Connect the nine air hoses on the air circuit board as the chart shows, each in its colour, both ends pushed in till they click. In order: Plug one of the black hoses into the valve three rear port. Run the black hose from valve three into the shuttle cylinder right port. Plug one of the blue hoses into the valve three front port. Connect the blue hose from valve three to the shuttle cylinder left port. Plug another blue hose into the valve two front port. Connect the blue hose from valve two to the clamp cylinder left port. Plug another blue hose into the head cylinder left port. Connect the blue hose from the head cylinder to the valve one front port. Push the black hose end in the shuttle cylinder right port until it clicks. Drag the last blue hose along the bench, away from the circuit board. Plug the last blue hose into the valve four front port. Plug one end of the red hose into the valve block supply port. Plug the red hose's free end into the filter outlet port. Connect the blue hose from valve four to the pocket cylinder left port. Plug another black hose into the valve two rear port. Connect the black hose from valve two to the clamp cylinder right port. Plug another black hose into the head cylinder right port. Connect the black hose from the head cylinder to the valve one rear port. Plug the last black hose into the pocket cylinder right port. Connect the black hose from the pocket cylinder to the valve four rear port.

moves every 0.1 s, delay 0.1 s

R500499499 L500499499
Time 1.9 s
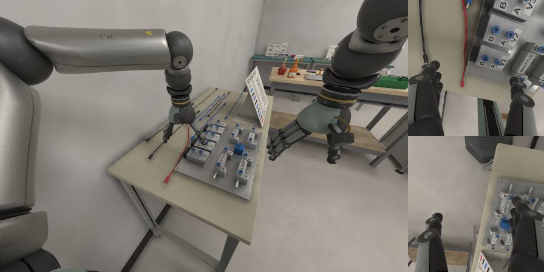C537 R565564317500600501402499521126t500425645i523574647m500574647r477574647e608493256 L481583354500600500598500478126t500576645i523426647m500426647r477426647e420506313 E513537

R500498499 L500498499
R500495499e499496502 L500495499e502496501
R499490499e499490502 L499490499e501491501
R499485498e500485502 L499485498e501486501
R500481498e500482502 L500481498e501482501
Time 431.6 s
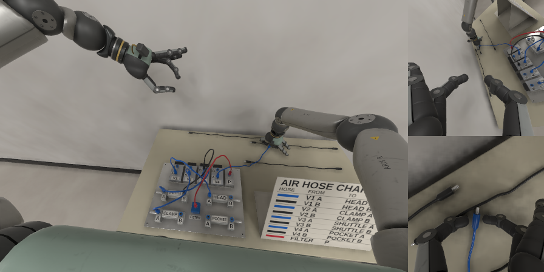C549 R604674382518597517586493450021t500479629i523602629m500518630r477603629e599562306 L475557360577562514464561429030t500525645i523399631m500478646r477402633e373531288 E506549

Rm500495500 Lr500496496
Rt500504500m500495500
Rm500495500
Rt500504500m500495500
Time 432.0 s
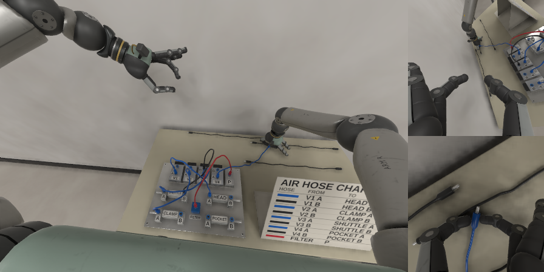C549 R604674382518597518586493450012t500483629i523602629m500512631r477603629e599562306 L475557360577562514464561429030t500525645i523399631m500478646r477402633e373531288 E506549

Rt500500499m500499500 Lr500496496
Rt500506496i500498502m500490494r500498501 Lr500494494
Rt500512492i500495504m500481487r500496504
Rt500516490i500494505m500476482r500494505
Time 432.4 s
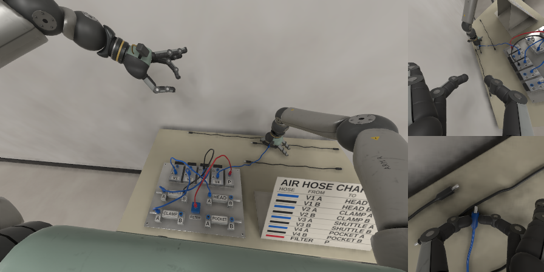C549 R604674382518597517586493450007t500485628i523602630m500510630r477601631e599562306 L475557360577562514464561429030t500525645i523399631m500478646r477402633e373531288 E506549

Ri500494505r500494505 Lr500496496
Ri500494505r500494505
Rt500515491i500493505m500476483r500494505
R501500499i500493505r500493505
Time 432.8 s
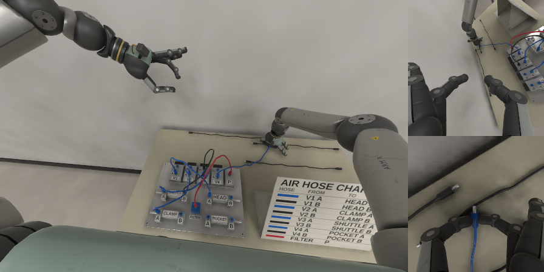C549 R604674382518597517586493450006t500486628i523595636m500510630r477595635e599562306 L475557360577562514464561429030t500525645i523399631m500478646r477401633e373531288 E506549

Rt500516490i500493504m500476482r500494504
Ri500493504m500475481 Lr500496496
Ri500493504r500494504
Ri500493504r500493504
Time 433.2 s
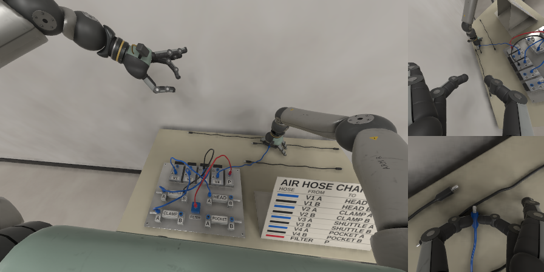C549 R604674382518597517586493450006t500486628i523586641m500510631r477593637e599563307 L475557360577562514464561429030t500525645i523399631m500478646r477402633e373531288 E506549

Ri500493504
R499499499 Lr500496496
R499497498
R499493497t500516490r500493504
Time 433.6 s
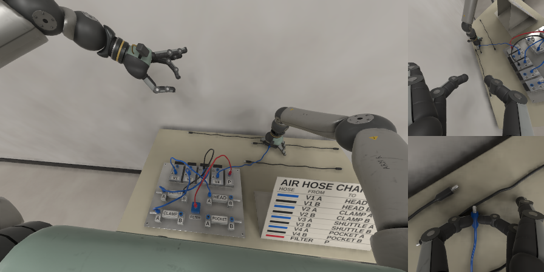C549 R604674382518597517586492450006t500486628i523579645m500510631r477591638e599563307 L475557360577562514464561429030t500525645i523399631m500478646r477402633e373531288 E506549

R500488494
R499480488r500493504 Lr500496496
R498475481r500493504
R496470478501501500500e525483484
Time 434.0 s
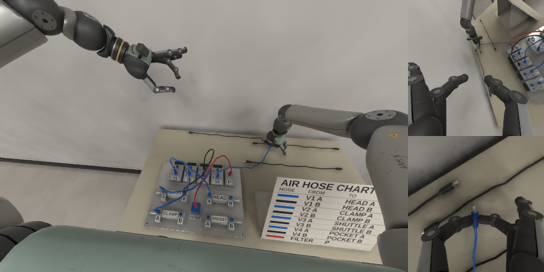C549 R604669379518597517586493450006t500486629i523579645m500510631r477584642e603558304 L475557360577562514464561429030t500525645i523399631m500478646r477402633e373531288 E506549

R492467477502503500500e525486483
R484464483504508500500 Lr500496496
R475463489507513500500
R466461496511517501500
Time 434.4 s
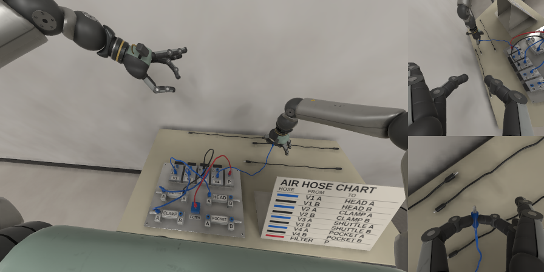C549 R598653371520596521582496443006t500486629i523578645m500510631r477579645e614550298 L475557360577562514464561429030t500525645i523399631m500478646r477402634e372531289 E506549

R460458500514520501500e491481506
R458458501515520502500e485479510
R458459501517519503500 Lr500496496
R458459502519519504500e479480512
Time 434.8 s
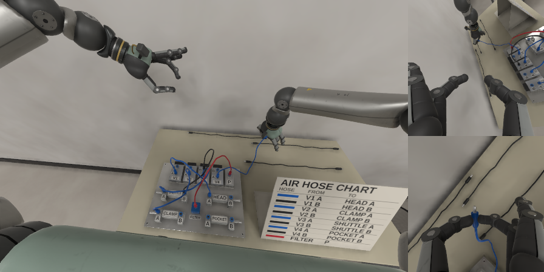C549 R581635371525590535562513423006t500486629i523578645m500510631r477579645e613541298 L475557360577562514464561429030t500525645i523399631m500478646r477403634e373531288 E506549

R458459502520518505500e472470513
R459458501521516507500e468463511 L503499500498499500500
R458458501522515508500e464461509 L505499502495498500500
R460460501522513510500e463466507 L510498506489496501500r500496497
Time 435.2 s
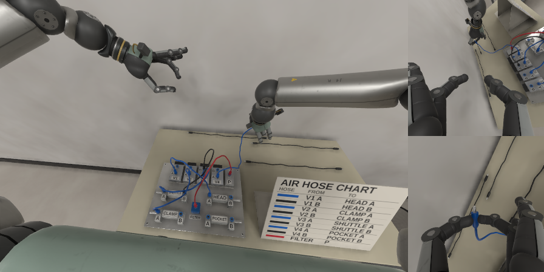C549 R563617372528579555539543419006t500486629i523578645m500510631r477579645e603529302 L475557360577562513465559427030t500525645i523399631m500478646r477403634e373531289 E506549

R461461501522511511500e461466504 L515497510483494501500
R462461502522509513500e460466501 L521496514479492502500
R464462502522508514500e462471499 L523497515477491503500r500496496
R464462501521505515500e465474496 L524497515476490503500
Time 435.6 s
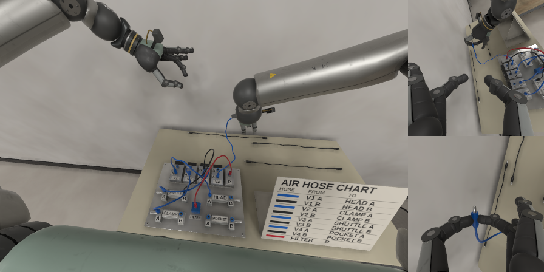C549 R545600373525562574517572433006t500486629i523578645m500510631r477579645e586513303 L482556366575566503472537412030t500525645i523399631m500478646r477401632e382527298 E506549

R465463501521503516500e467476494 L523496515476490502500r500496497
R465463501520501518500e475483495 L522495515477490502500
R463463501519499519500e477485494 L523496515477489503500
R467466501517498518500e478484492 L523499514479490504500
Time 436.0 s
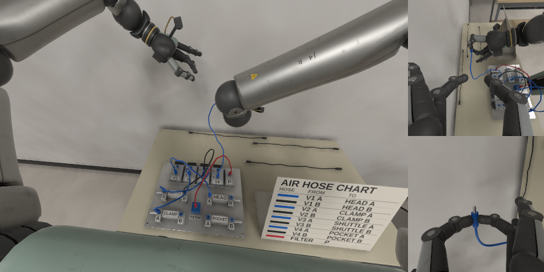C549 R529584374515543589494590457006t500486629i523578645m500510631r477579645e572503301 L491555373573567490485502401030t500525645i523399631m500478646r477398630e399521309 E506549

R471469501515497517500e483489494 L524501511481491503500
R479477500511497513500e493497498 L524506505487494502500
R486485499507497508500e498500500 L524513500492496501500
R493492498504498504500 L522517496
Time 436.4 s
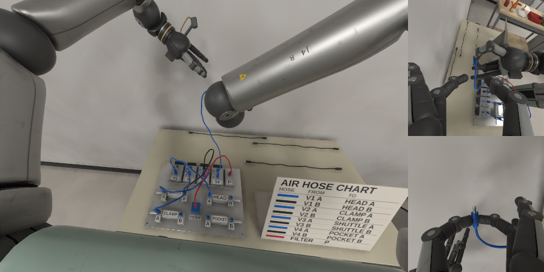C549 R517572375503527596475593474006t500486629i523578645m500510631r477579645e565498298 L501557377572567481497477403030t500525645i523399631m500478646r477397629e417518317 E506549

L520517494499499500500
L515512494
L510508495
L505504497
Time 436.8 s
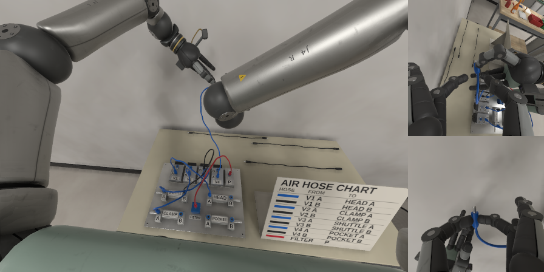C549 R516571375501525597473593476006t500486629i523578645m500510631r477579645e564497298 L508564376572566481498475403030t500525645i523399631m500478646r477397629e419524319 E506549

hold
L501499498
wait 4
L500500497
R501499498
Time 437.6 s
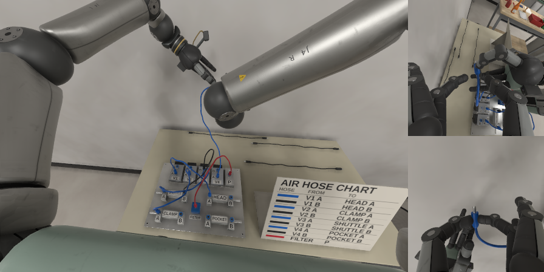C549 R516571375501525597473593476006t500486629i523578645m500510631r477579645e564497298 L509565375572566481498475403030t500525645i523399631m500478646r477397629e419525320 E506549

hold
hold
B498500500
B489502500
B476504500
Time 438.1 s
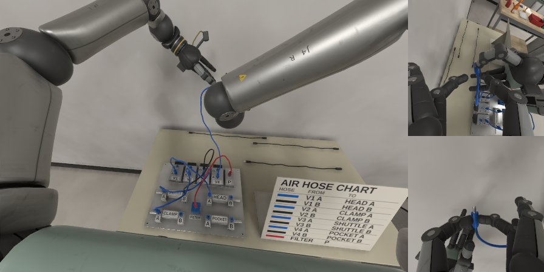C549 R516571375501525597473593476006t500486629i523578645m500510631r477579645e565497298 L509565375572566481498475403030t500525645i523399631m500478646r477397629e419525319 E506549

B463507500
R498496491 L498495491501500500500 B453508500
B445510499
B439511500
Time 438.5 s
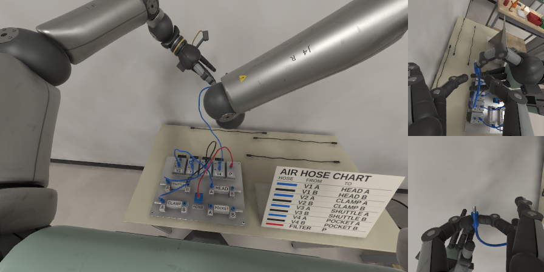C549 R516571374501526597473593476006t500486629i523578645m500510631r477579645e563497293 L508565374572567481498474403030t500525645i523399631m500478646r477397629e416525314 E506549

B439511500
B439510500
B443510499
B450509500
